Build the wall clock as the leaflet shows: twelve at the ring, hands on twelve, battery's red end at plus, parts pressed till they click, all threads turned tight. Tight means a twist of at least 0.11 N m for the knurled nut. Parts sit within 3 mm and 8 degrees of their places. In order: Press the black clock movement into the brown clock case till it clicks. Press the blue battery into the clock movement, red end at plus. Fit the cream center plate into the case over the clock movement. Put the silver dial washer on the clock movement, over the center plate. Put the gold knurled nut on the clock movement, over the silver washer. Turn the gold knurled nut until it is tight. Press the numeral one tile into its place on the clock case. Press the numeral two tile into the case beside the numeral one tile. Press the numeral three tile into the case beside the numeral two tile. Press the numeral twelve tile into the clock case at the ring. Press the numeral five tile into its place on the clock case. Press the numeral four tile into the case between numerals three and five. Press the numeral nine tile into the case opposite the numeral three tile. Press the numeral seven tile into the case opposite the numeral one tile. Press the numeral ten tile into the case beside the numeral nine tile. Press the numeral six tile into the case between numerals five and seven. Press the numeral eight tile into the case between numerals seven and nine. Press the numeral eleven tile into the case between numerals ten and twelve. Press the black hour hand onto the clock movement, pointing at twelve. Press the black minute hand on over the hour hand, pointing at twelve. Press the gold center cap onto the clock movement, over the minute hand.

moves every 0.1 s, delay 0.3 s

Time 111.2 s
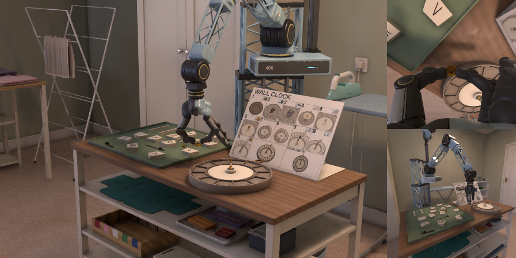C515 R510656762504600500600497509016t500479658i530611667m500518661r470611668e550501826

R535498452499478500500e515520481
R531499456499487500500
R524503467
R515505479499499500500
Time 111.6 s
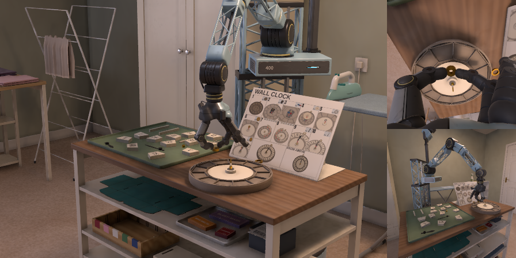C515 R526654739503600502583496555016t500479658i530611667m500518661r470611668e556510818

R507505491
R502504497
hold
R500500500
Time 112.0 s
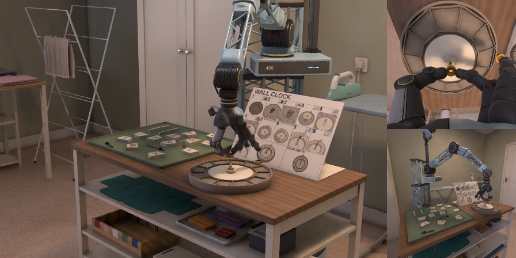C515 R535655727503600502578496562016t500479658i530611667m500518661r470611668e560516813

hold
hold
R500500500500499500500
hold
hold
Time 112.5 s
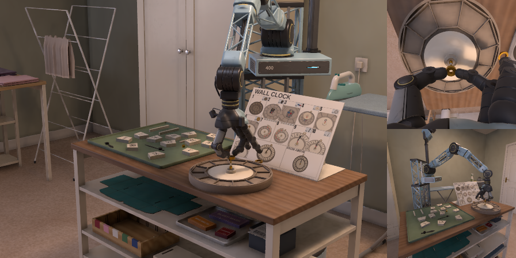C515 R535656726503600501579497562016t500479658i530611667m500518661r470611668e560516813

R500500502
R499502503
R499506502
R499510500
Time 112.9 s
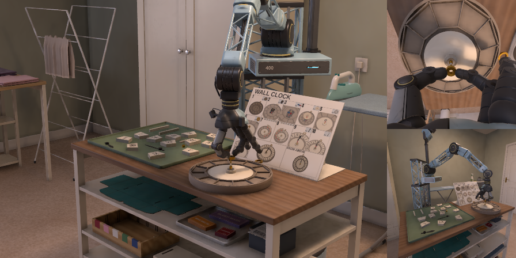C515 R535656726503600501578497563016t500479658i530611667m500518661r470611668e560516813

R500512500
R500512500
R500511500
R500509500
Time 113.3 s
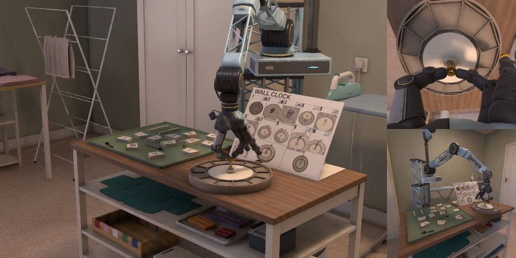C515 R535659727503600501578497563016t500479658i530611667m500518661r470611668e559518813

R500506500
R500504500
R500504500
R500503500
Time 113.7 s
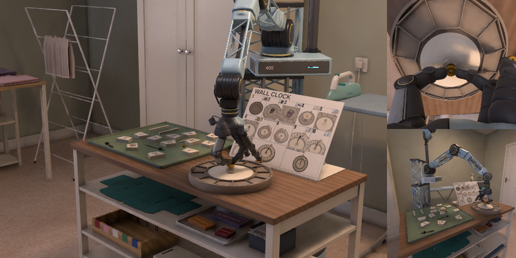C515 R535664727503600501578497563016t500479658i530611667m500518661r470611668e558521812

Rt500502499i500499500m500496498r500505496
hold
hold
R501501500501521500500i500498501m500494497r500504497
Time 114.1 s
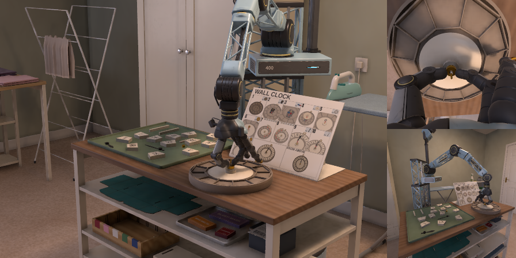C515 R535665727503600501578497563016t500479658i530611668m500518661r470611668e558522811

R502501499501541500500t500503499i500495503r500503498
R502500499500548500500i500494504r500501499e520498494
R501500499500549500500i500494504m500494497
R500500499500549500500t500503498i500495503r500499501
R500500498500549500500i500496502r500496502
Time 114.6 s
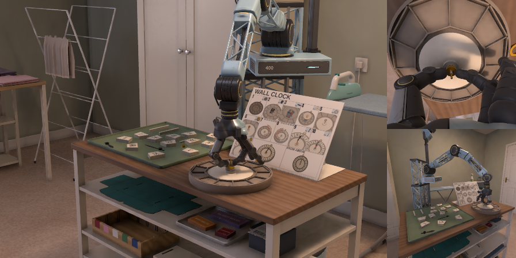C515 R535665727504600501596496528016t500479658i530608669m500518661r470612667e563521810

R500500498500549501500e522501493
R499500498500548501500
R499499498499547501500i500499501r500495503e524502493
R499499499499546500500r500494504
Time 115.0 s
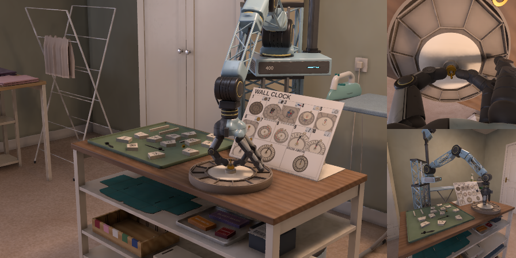C515 R535665727504600498589496455016t500478658i530602673m500518660r470610669e572521807

R499499499500546500500
R498499499500546500500
R498499499500546501500e526509493
R498499499500545501500r500500499
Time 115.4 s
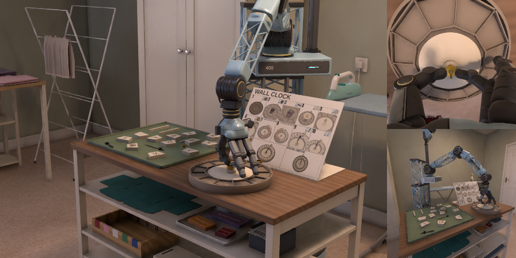C515 R535665727501600496538495408016t500478658i530601674m500518660r470604672e581522805

R499499499500544501500
R499499500500544500500
R498499500500543500500r500498501
R499499500500543501500e521514494
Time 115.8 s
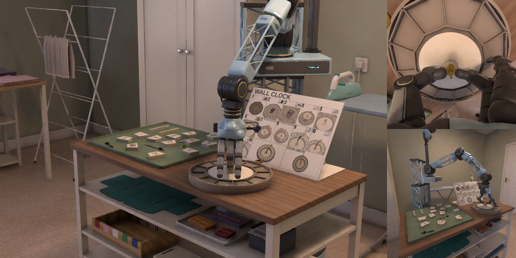C515 R535665726498600496470496405016t500478658i530600674m500517660r470601673e592526802

R499499501500543501500
R499500501500542500500
R499500501500542500500
R500500501500542501500e516515496
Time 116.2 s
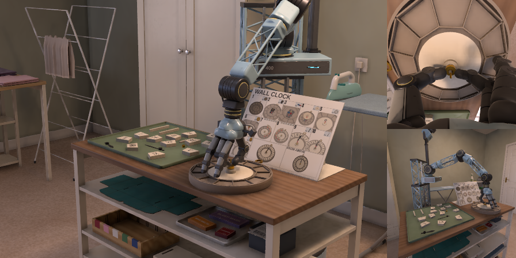C515 R535665726496600498417496444016t500477658i530600674m500517660r470600674e600531800

R500499500500541501500e520519496
R500499500500541500500
R500499500500541500500
R500500500500541500500e509514498
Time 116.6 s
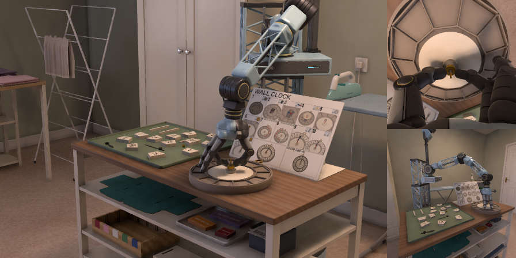C515 R534665727496600501400496505016t500477658i530600674m500517660r470600674e606538798

R500500500500541500500
R501500500500541500500
R501500500500541500500
R501500500500541500500e504512498
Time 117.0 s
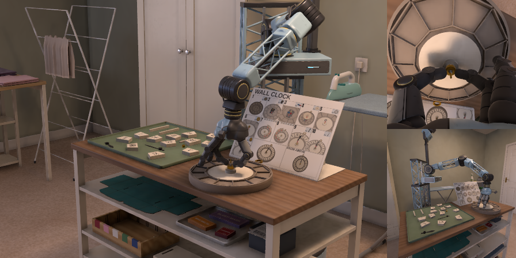C515 R534665727497600503422496562016t500478658i530600674m500517660r470600674e609544797

R501500500500541500500
R501500500500531500500
R500500500500514500500
hold
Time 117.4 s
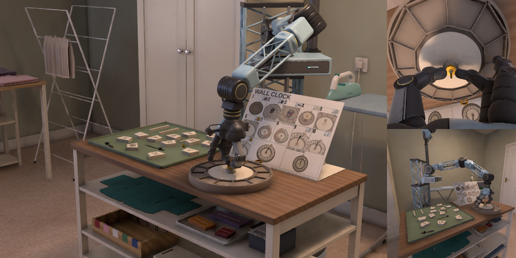C515 R534665727500600504474496596016t500478658i530600674m500518660r470600674e611548796

hold
Rt500503499m500496499
R500499501500497500500t500501500m500499500
R500500501500481500500t500499500m500501500e487481502
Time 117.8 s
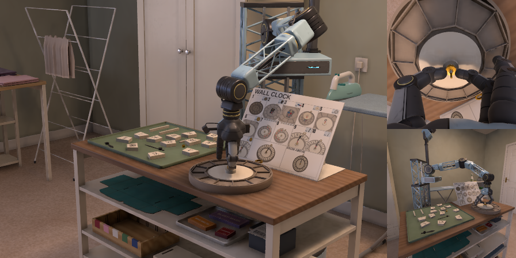C515 R535665727500600504494496600016t500478658i530600674m500518660r470600674e611549796

R499500501500464500500e472464505
R498499501500456500500t500498500m500502500e473466506
R499499500500455500500m500502500
R501499500500455500500t500497499m500504500
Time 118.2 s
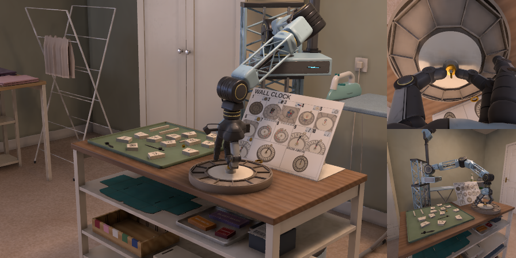C515 R534665727499600504467496594018t500477658i530600674m500518661r470600674e605541797

R501499500500455500500t500497499i500502499m500504500r500502499
R499499500500456500500t500498500i500513492r500513492
R500500500500456500500i500516490r500518489
R501500500500455500500i500516489r500518488
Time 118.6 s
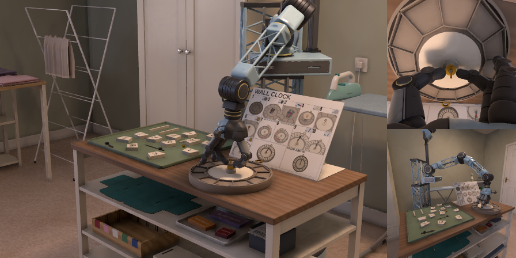C515 R534665727497600503414496551024t500474658i530601674m500522661r470600674e599533799

R500500500500455499500t500501500i500513490r500513490
R500499499500456499500i500509493r500508493e485490505
R499500500500456500500i500506495r500506495
R501500500500456500500i500503497
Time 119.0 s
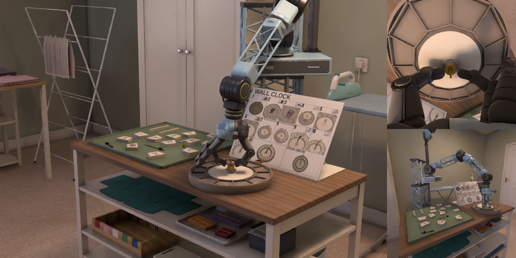C515 R534665727496600500401496486026t500474658i530618663m500523661r470619662e592527801

R500500501500455500500
R500500500500454500500
R500499499500454499500
R500500501501454499500
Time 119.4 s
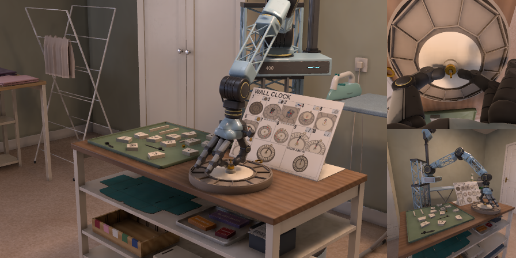C515 R534665727496600497432496426026t500474658i530624658m500523661r470625657e585523804

R500500501500454500500
R501499500500453500500
R501499500500453499500
R500501500500452499500
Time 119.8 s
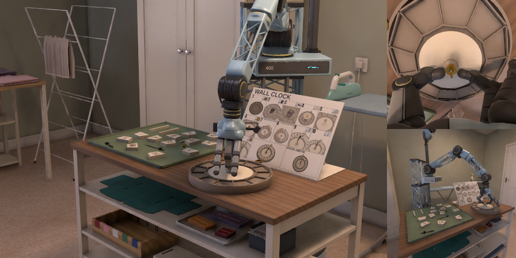C515 R535665727499600496497496400026t500474658i530624657m500523661r470625657e574520807

R499501500500452499500
R500500501500452499500e479502506
R500500501500452500500
R501500501500452500500
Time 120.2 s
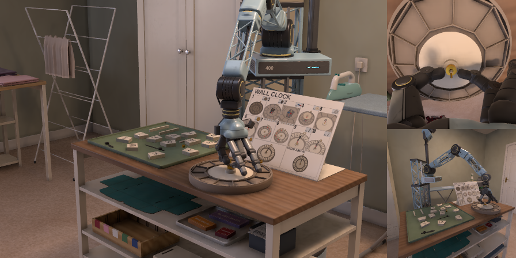C515 R535665726502600496565496424026t500474658i530624657m500523661r470625657e563520811

R500500501500452499500
R500500500500452499500
R500500500500452500500t500501500m500499500
R501500500500452500500
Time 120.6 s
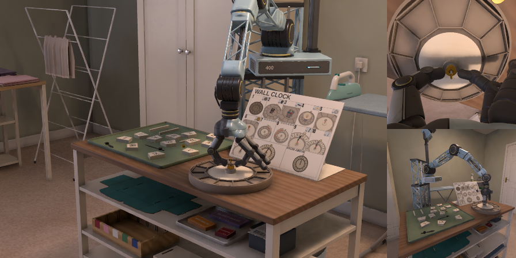C515 R535665727504600499599496488026t500474658i530624657m500523661r470625657e554521813

R500500501500456499500t500502500m500497500
R499500501500473499500t500505500m500494500
R500501500500491500500
Rt500504500m500494500
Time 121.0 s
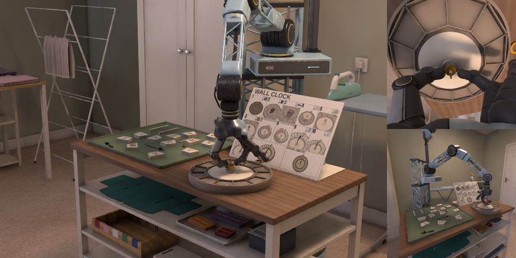C515 R535665727504600502583496556024t500475658i530624657m500522661r470625657e546524816

Rt500499499m500498499
Rt500501498i500498502m500496497r500497502
R501501500500504500500t500502498i500494505m500494497r500493506
R500500500500521500500i500493506m500495497r500493506
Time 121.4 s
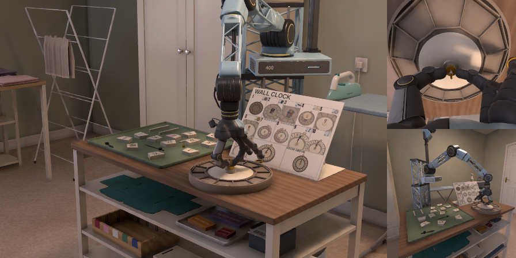C515 R535665727503600502578496563018t500477659i530624657m500518661r470625657e546525816

R500500500500539500500t500504499i500492506m500494498r500492506
R500500499500547500500i500492506r500492506
R500500499500549500500i500492506r500492506
R500500499500549501500i500492505m500494497r500492505
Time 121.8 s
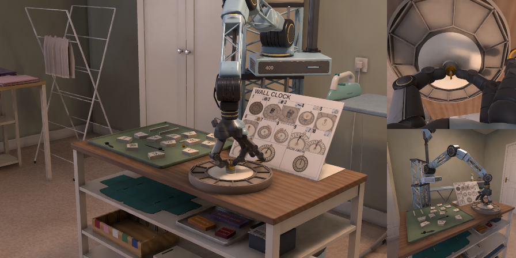C515 R535665727504600501593496536018t500477658i530618662m500518660r470618663e548524815

R500500499500548501500i500492505r500492505
R500500499500548500500i500492505r500493504
R499500499500548500500i500493504r500493504e525497492
R499500499500548500500i500494504r500494503
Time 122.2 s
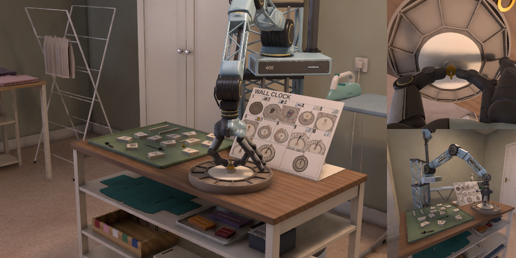C515 R535665727503600498593496464018t500477658i530608669m500518661r470608670e556521813

R499500499500548501500
R498500499500548501500
R498500500500548501500
R499500500500548500500
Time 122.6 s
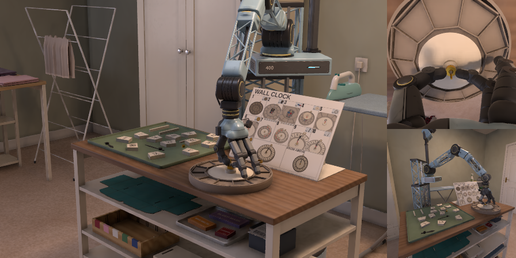C515 R535665726502600496544495411018t500477658i530601673m500519661r470601673e567519809

R499500500500547500500
R499500500500546500500
R499499500500546501500
R499499500500546501500
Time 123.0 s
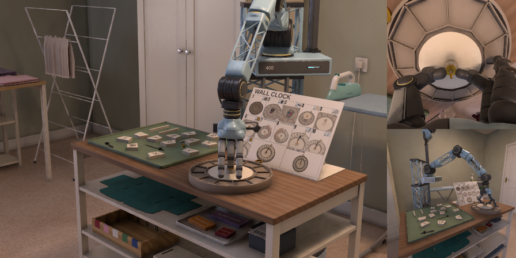C515 R535665726499600496473496404018t500477658i530600674m500518661r470600674e577521806

R500500500500545500500
R500500500500545500500e523512493
R500500500500545500500
R500500500500544501500
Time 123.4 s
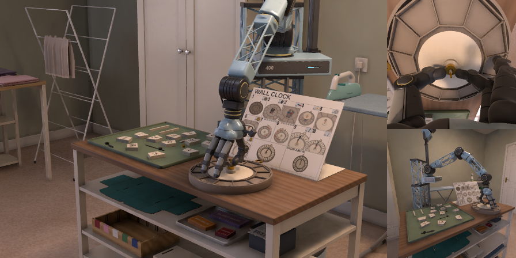C515 R534665727497600498417496444018t500477659i530600674m500518660r470600674e587524803

R499500501501544501500
R500500501500544500500
R500500500500545500500
R500500500500545500500
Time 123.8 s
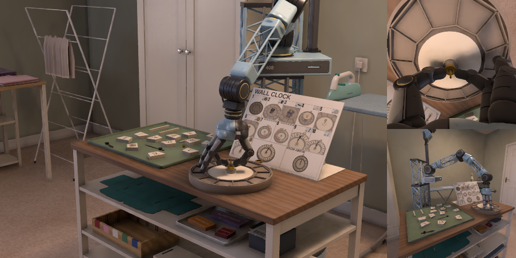C515 R534665727496600501400496508016t500477659i530600674m500517660r470600674e595530800

R500500500500544501500e513514496
R500500500500544501500
R500500500500544500500e510515496
R500500500500543500500e511516496
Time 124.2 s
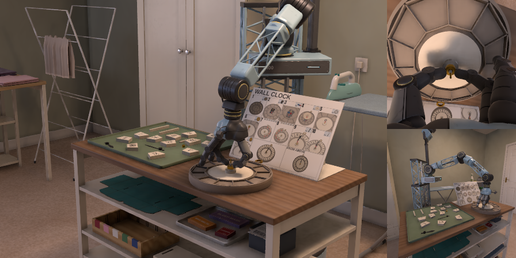C515 R534666727498600503428496569016t500477659i530600674m500517660r470600674e600535799

R500499500500541500500
R500500500500527500500
hold
hold
